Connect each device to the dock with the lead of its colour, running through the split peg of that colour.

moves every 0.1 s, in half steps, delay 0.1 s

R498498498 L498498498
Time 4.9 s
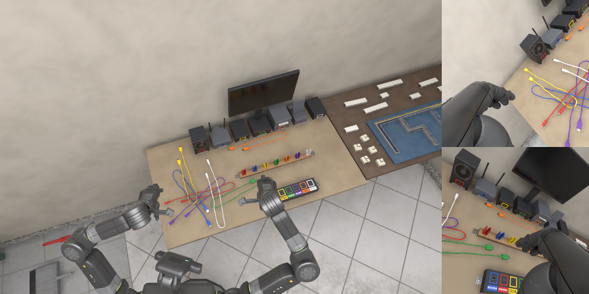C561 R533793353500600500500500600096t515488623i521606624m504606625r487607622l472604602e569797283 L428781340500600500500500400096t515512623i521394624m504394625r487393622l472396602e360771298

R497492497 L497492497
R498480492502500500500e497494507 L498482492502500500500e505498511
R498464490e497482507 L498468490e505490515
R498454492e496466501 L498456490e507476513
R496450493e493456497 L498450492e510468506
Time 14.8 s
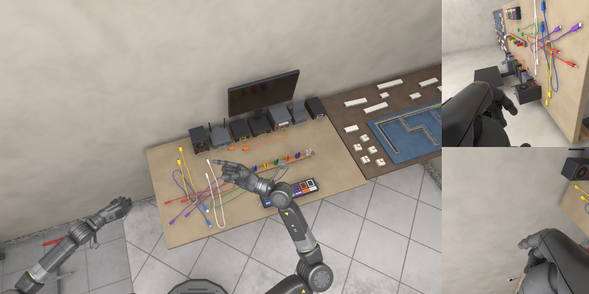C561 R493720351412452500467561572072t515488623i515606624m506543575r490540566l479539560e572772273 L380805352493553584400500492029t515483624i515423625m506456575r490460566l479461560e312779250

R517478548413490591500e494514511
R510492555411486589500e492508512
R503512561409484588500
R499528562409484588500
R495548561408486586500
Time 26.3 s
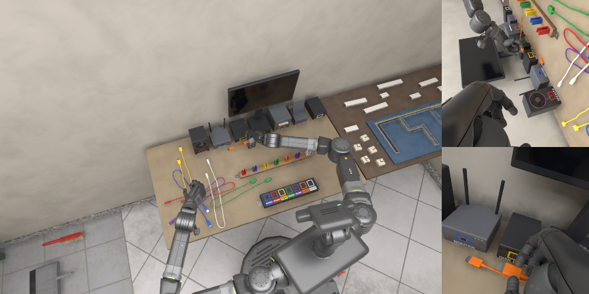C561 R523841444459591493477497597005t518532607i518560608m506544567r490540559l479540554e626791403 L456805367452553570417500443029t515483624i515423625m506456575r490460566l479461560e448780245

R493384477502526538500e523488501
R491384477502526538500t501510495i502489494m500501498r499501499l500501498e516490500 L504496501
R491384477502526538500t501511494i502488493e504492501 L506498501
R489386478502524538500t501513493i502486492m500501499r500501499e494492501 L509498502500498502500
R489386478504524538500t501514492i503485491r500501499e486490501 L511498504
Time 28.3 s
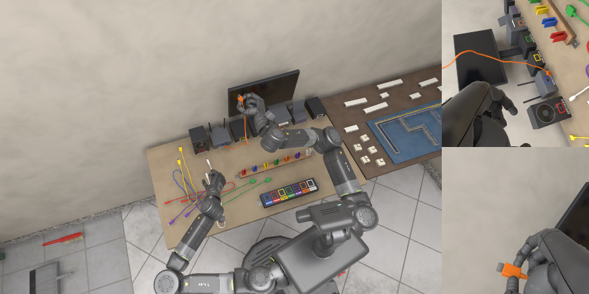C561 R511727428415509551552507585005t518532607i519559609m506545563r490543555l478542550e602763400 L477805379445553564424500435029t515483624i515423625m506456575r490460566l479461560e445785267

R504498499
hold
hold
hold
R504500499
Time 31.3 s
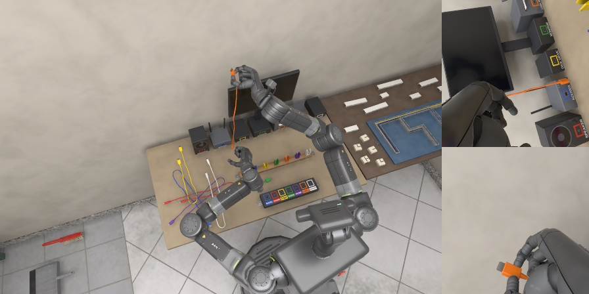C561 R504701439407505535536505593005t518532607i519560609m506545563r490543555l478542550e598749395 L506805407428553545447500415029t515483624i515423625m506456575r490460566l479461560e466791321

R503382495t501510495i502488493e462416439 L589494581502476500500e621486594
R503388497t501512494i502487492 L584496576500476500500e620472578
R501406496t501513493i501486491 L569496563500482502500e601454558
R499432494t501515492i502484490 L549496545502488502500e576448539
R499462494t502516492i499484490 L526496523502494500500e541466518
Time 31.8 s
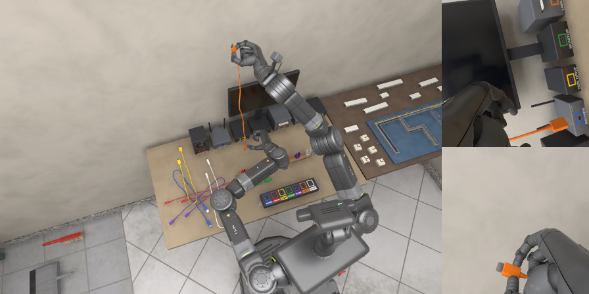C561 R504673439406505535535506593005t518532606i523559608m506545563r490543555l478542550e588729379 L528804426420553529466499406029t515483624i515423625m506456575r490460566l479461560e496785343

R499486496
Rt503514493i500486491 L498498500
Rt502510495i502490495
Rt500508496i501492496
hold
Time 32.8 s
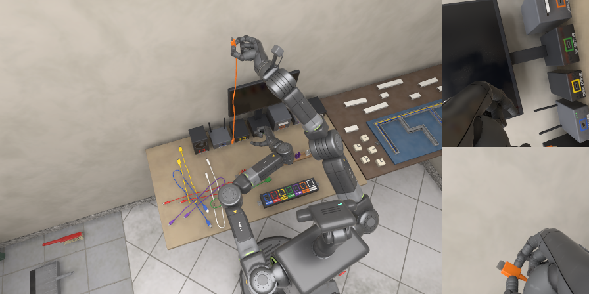C561 R504668439407505535536505593005t519532607i518559609m506545563r490543555l478542550e586724373 L531804429419553527468500405029t515483624i515423625m506456575r490460566l479461560e501781345

hold
hold
hold
hold
hold
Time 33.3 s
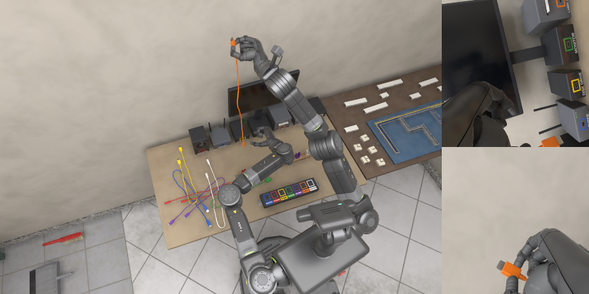C561 R504668438407505536536505593005t519532607i518559609m506545563r490543555l478542550e585724373 L531804429419553527468500405029t515483624i515423625m506456575r490460566l479461560e501781345

hold
hold
hold
hold
hold
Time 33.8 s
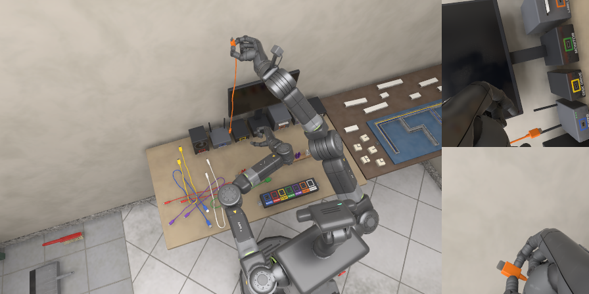C561 R504668438407505536536505593005t519532607i518559609m506545563r490543555l478542550e585724373 L531804429419553527468500405029t515483624i515423625m506456575r490460566l479461560e501781345

hold
hold
hold
hold
hold
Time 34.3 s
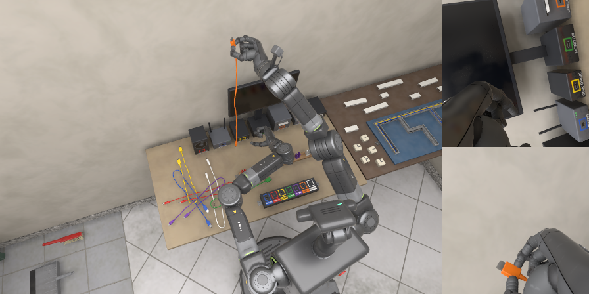C561 R504668438407505536536505593005t519532607i518559609m506545563r490543555l478542550e585724373 L531804429419553527468500405029t515483624i515423625m506456575r490460566l479461560e501781345

hold
hold
hold
hold
hold
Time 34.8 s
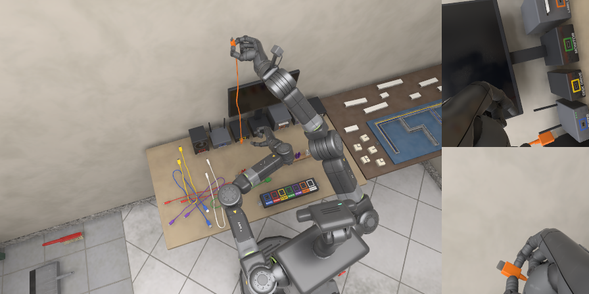C561 R504668438407505536536505593005t519532607i518559609m506545563r490543555l478542550e585724373 L531804429419553527468500405029t515483624i515423625m506456575r490460566l479461560e501781345

hold
hold
hold
hold
hold
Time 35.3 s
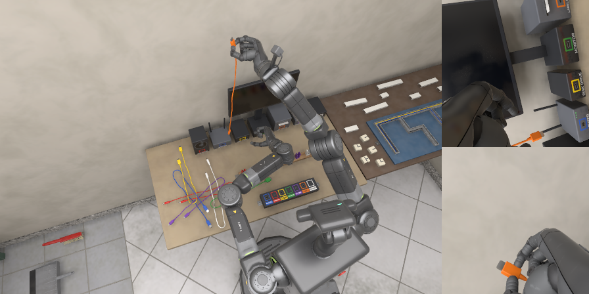C561 R504668438407505536536505593005t519532607i518559609m506545563r490543555l478542550e585724373 L531804429419553527468500405029t515483624i515423625m506456575r490460566l479461560e501781345

hold
hold
hold
hold
hold
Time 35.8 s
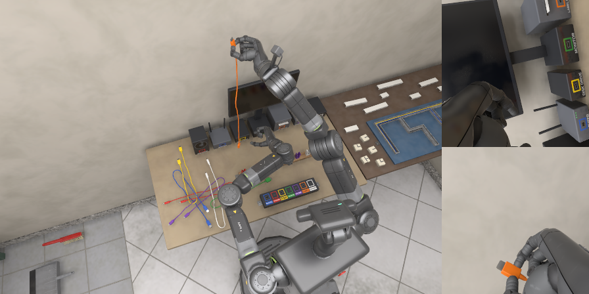C561 R504668438407505536536505593005t519532607i518559609m506545563r490543555l478542550e585724373 L531804429419553527468500405029t515483624i515423625m506456575r490460566l479461560e501781345

hold
hold
hold
hold
hold
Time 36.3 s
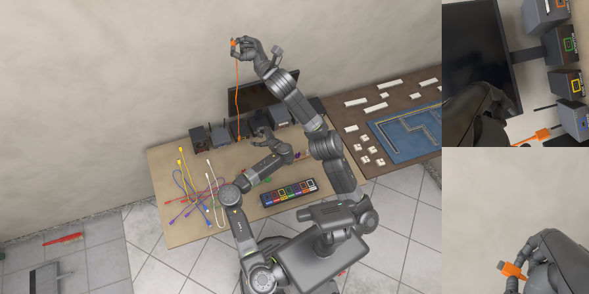C561 R504668438407505536536505593005t519532607i518559609m506545563r490543555l478542550e585724373 L531804429419553527468500405029t515483624i515423625m506456575r490460566l479461560e501781345

hold
hold
Rt499508496
hold
hold
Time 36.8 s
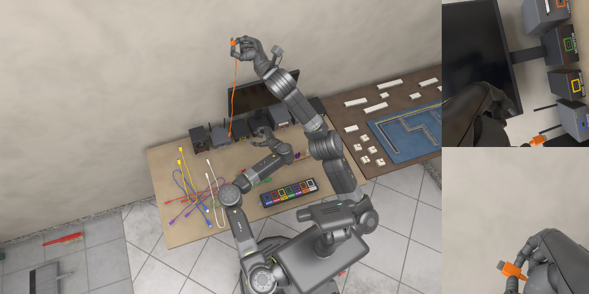C561 R504668438407505536536505593005t519532607i518559609m506545563r490543555l478542550e585724373 L531804429419553527468500405029t515483624i515423625m506456575r490460566l479461560e501781345

hold
hold
hold
hold
hold
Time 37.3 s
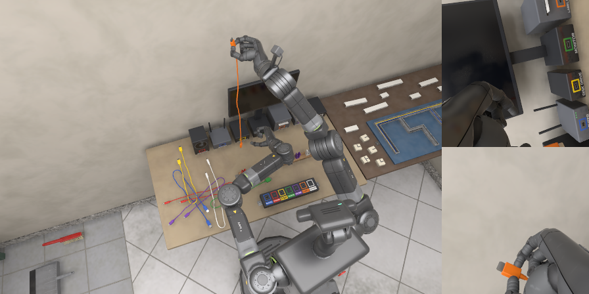C561 R504668438407505536536505593005t518532607i518560609m506545563r490543555l478542550e585724373 L531804429419553527468500405029t515483624i515423625m506456575r490460566l479461560e501781345

hold
hold
hold
hold
hold
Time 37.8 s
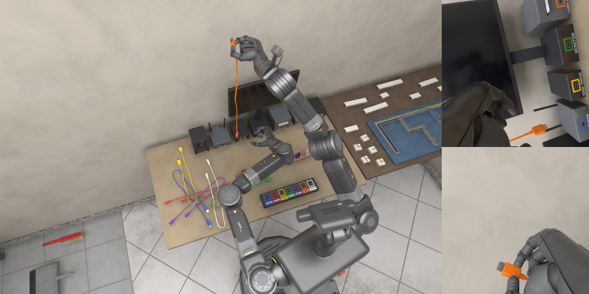C561 R504668438407505536536505593005t518532607i518560609m506545563r490543555l478542550e585724373 L531804429419553527468500405029t515483624i515423625m506456575r490460566l479461560e501781345

hold
hold
hold
hold
hold
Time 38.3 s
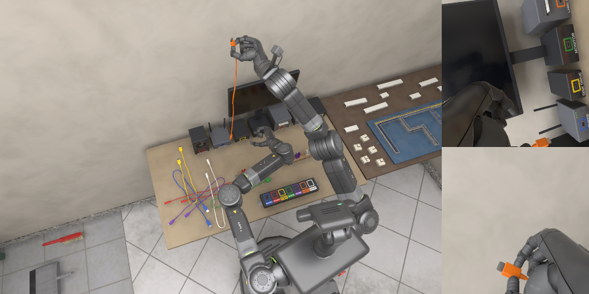C561 R504668438407505536536505593005t518532607i518560609m506545563r490543555l478542550e585724373 L531804429419553527468500405029t515483624i515423625m506456575r490460566l479461560e501781345

hold
hold
hold
hold
hold
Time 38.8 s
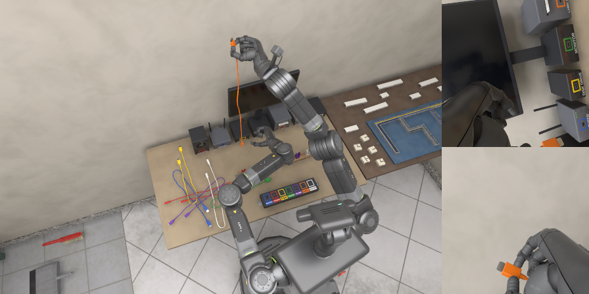C561 R504668438407505536536505593005t518532607i518560609m506545563r490543555l478542550e585724373 L531804429419553527468500405029t515483624i515423625m506456575r490460566l479461560e501781345

hold
hold
hold
hold
hold
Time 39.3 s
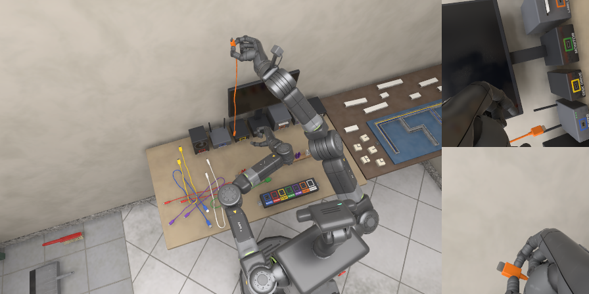C561 R504668438407505536536505593005t518532607i518560609m506545563r490543555l478542550e585724373 L531804429419553527468500405029t515483624i515423625m506456575r490460566l479461560e501781345

hold
hold
hold
hold
hold
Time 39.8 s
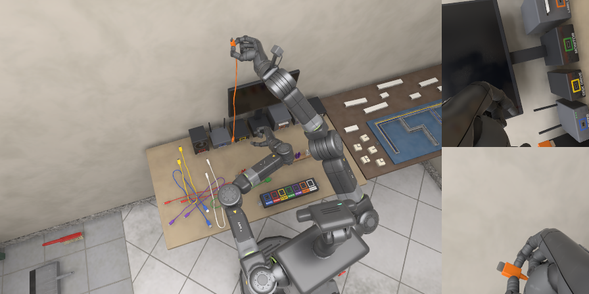C561 R504668438407505536536505593005t518532607i518560609m506545563r490543555l478542550e585724373 L531804429419553527468500405029t515483624i515423625m506456575r490460566l479461560e501781345

hold
hold
hold
hold
hold
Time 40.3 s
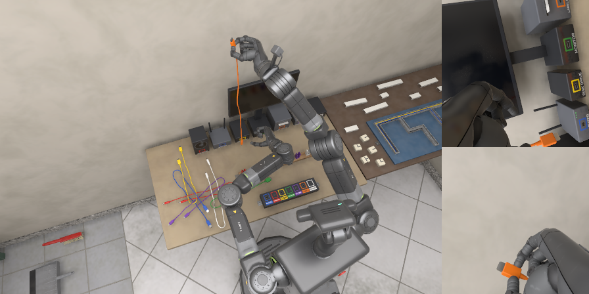C561 R504668438407505536536505593005t518532607i518560609m506545563r490543555l478542550e585724373 L531804429419553527468500405029t515483624i515423625m506456575r490460566l479461560e501781345

hold
hold
hold
hold
hold
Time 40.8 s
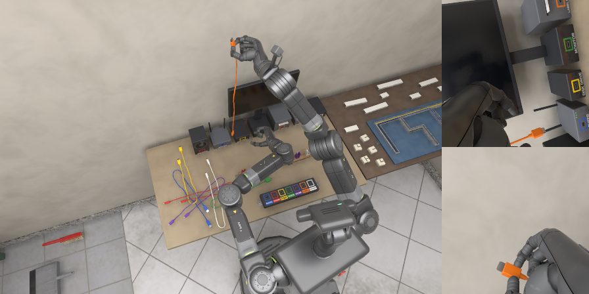C561 R504668438407505536536505593005t518532607i518560609m506545563r490543555l478542550e585724373 L531804429419553527468500405029t515483624i515423625m506456575r490460566l479461560e501781345

hold
hold
hold
hold
hold
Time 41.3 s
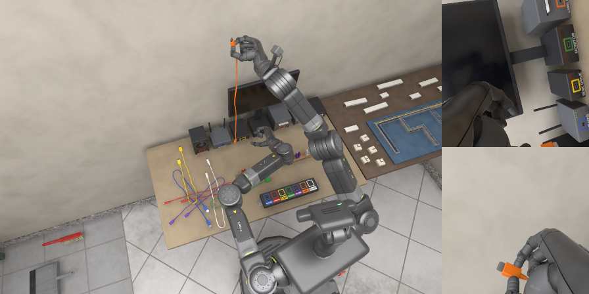C561 R504668438407505536536505593005t518532607i518560609m506545563r490543555l478542550e585724373 L531804429419553527468500405029t515483624i515423625m506456575r490460566l479461560e501781345

hold
Rt502507496
hold
hold
hold
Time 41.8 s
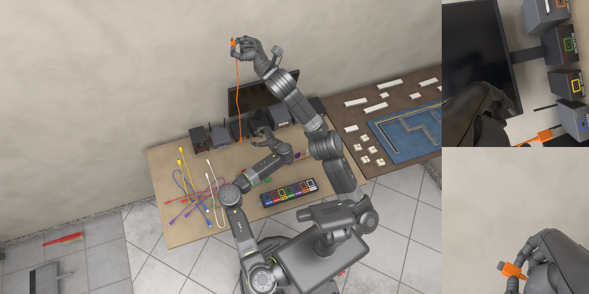C561 R504668438407505536536505593005t519532607i518560609m506545563r490543555l478542550e585724373 L531804429419553527468500405029t515483624i515423625m506456575r490460566l479461560e501781345

hold
hold
hold
hold
hold
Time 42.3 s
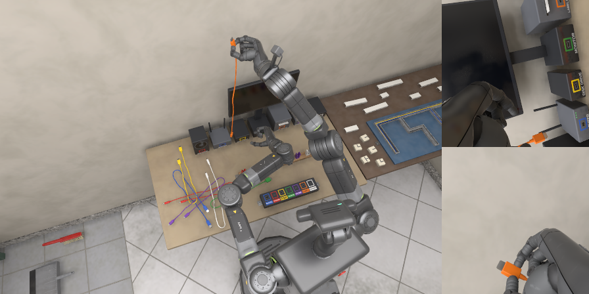C561 R504668438407505536536505593005t519532607i518559609m506545563r490543555l478542550e585724373 L531804429419553527468500405029t515483624i515423625m506456575r490460566l479461560e501781345

hold
hold
hold
hold
hold
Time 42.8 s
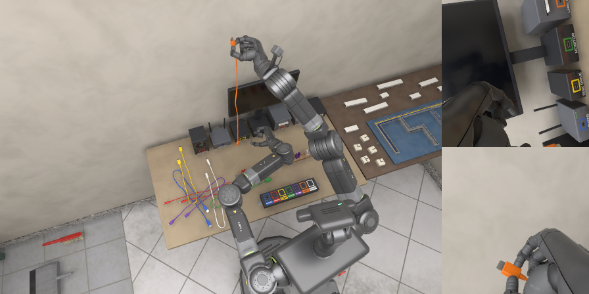C561 R504668438407505536536505593005t519532607i518559609m506545563r490543555l478542550e585724373 L531804429419553527468500405029t515483624i515423625m506456575r490460566l479461560e501781345

hold
hold
hold
hold
hold
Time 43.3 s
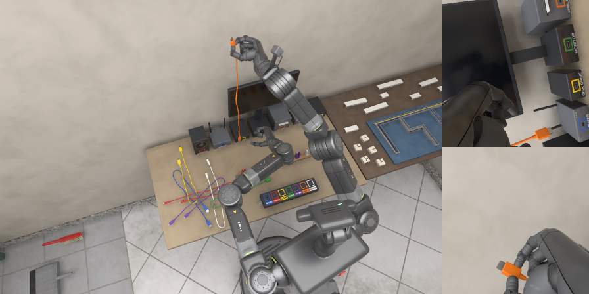C561 R504668438407505536536505593005t519532607i518559609m506545563r490543555l478542550e585724373 L531804429419553527468500405029t515483624i515423625m506456575r490460566l479461560e501781345

hold
Rt499507496
hold
hold
hold
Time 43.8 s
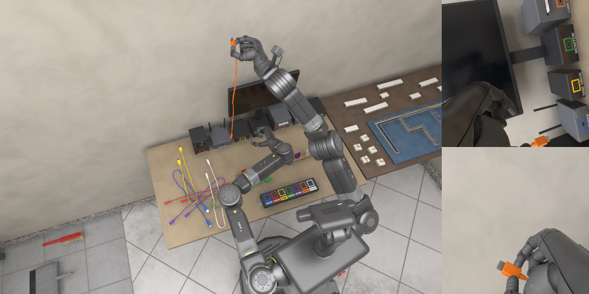C561 R504668438407505536536505593005t518532607i518560609m506545563r490543555l478542550e585724373 L531804429419553527468500405029t515483624i515423625m506456575r490460566l479461560e501781345

hold
hold
hold
hold
hold
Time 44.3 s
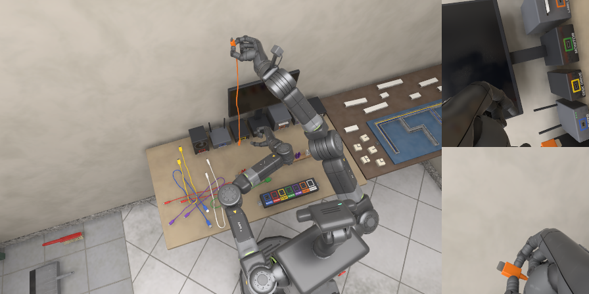C561 R504668438407505536536505593005t518532607i518560609m506545563r490543555l478542550e585724373 L531804429419553527468500405029t515483624i515423625m506456575r490460566l479461560e501781345

hold
hold
hold
hold
hold
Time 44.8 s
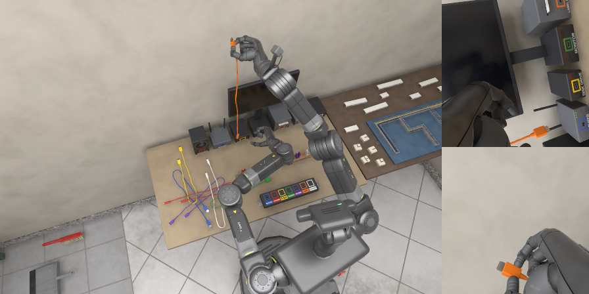C561 R504668438407505536536505593005t518532607i518560609m506545563r490543555l478542550e585724373 L531804429419553527468500405029t515483624i515423625m506456575r490460566l479461560e501781345

hold
hold
hold
hold
hold
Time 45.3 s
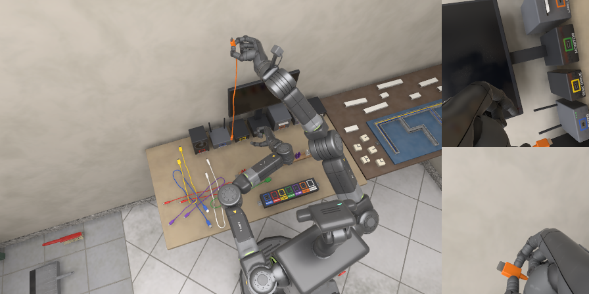C561 R504668438407505536536505593005t518532607i518560609m506545563r490543555l478542550e585724373 L531804429419553527468500405029t515483624i515423625m506456575r490460566l479461560e501781345

hold
hold
hold
hold
hold
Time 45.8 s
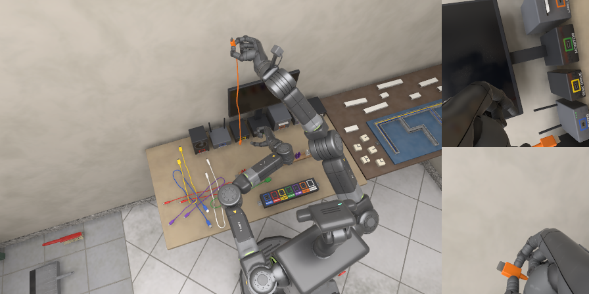C561 R504668438407505536536505593005t518532607i518560609m506545563r490543555l478542550e585724373 L531804429419553527468500405029t515483624i515423625m506456575r490460566l479461560e501781345

hold
hold
hold
hold
hold
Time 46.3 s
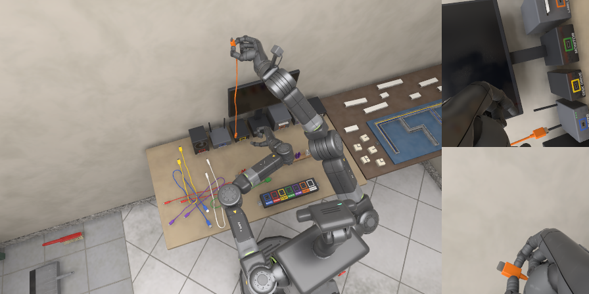C561 R504668438407505536536505593005t518532607i518560609m506545563r490543555l478542550e585724373 L531804429419553527468500405029t515483624i515423625m506456575r490460566l479461560e501781345

hold
hold
Rt500507497i502491495
hold
hold
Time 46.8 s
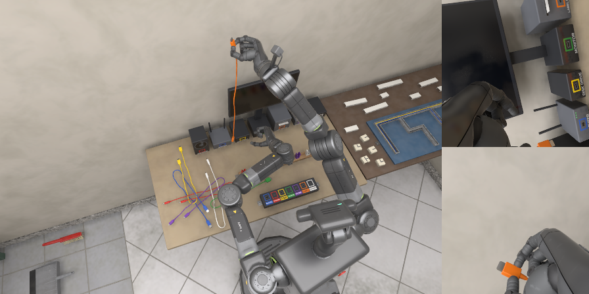C561 R504668438407505536536505593005t518532607i518560609m506545563r490543555l478542550e585724373 L531804429419553527468500405029t515483624i515423625m506456575r490460566l479461560e501781345

hold
hold
hold
hold
hold
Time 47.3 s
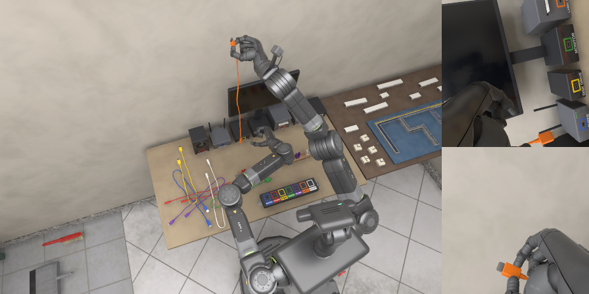C561 R504668438407505536536505593005t518532607i518560609m506545563r490543555l478542550e585724373 L531804429419553527468500405029t515483624i515423625m506456575r490460566l479461560e501781345

hold
hold
hold
hold
hold
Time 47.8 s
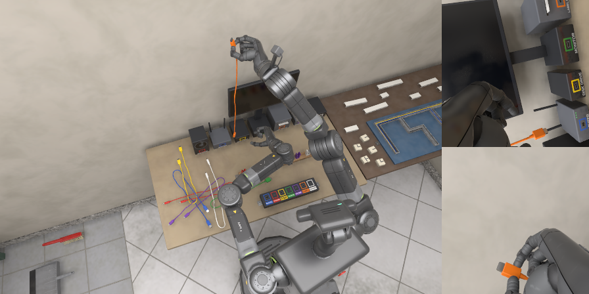C561 R504668438407505536536505593005t518532607i518560609m506545563r490543555l478542550e585724373 L531804429419553527468500405029t515483624i515423625m506456575r490460566l479461560e501781345

hold
hold
hold
hold
hold
